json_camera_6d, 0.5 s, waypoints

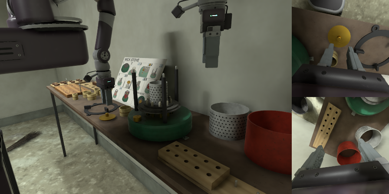R 172 -99 499, 5 96 29, 22 -29 93, 94. L -191 23 906, 6 96 29, -61 -20 77, 38. Base. Camera 352, -6 -96 -28
{"right": {"position": [0.172, -0.099, 0.499], "rotation": [-0.975, -0.015, 0.222, 0.217, -0.290, 0.932], "gripper": 0.094}, "left": {"position": [-0.191, 0.023, 0.906], "rotation": [-0.794, 0.219, -0.567, -0.606, -0.198, 0.771], "gripper": 0.038}, "base": [0.000, 0.000, 0.000]}

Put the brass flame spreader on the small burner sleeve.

{"right": {"position": [0.202, -0.087, 0.447], "rotation": [-0.974, -0.009, 0.225, 0.219, -0.283, 0.934], "gripper": 0.094}, "left": {"position": [-0.193, 0.040, 0.900], "rotation": [-0.796, 0.214, -0.567, -0.603, -0.191, 0.775], "gripper": 0.038}, "base": [0.000, 0.000, 0.000]}
